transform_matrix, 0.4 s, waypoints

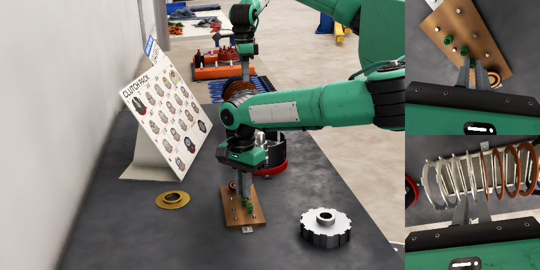R 504 -231 1047, -1 1 -100, -1 -100 -1, 16. L 588 270 899, -1 0 -100, 71 -70 0, 11. Camera 699 1196 1450, -2 -92 -39, -100 5 -7
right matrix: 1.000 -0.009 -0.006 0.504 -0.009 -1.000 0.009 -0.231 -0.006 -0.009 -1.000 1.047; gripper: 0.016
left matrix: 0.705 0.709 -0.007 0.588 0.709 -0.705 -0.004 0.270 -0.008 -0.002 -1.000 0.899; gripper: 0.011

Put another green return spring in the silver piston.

right matrix: 1.000 -0.009 -0.006 0.504 -0.009 -1.000 0.009 -0.231 -0.007 -0.009 -1.000 1.047
left matrix: 0.711 0.703 -0.001 0.584 0.703 -0.711 -0.001 0.261 -0.001 0.001 -1.000 0.938; gripper: 0.000
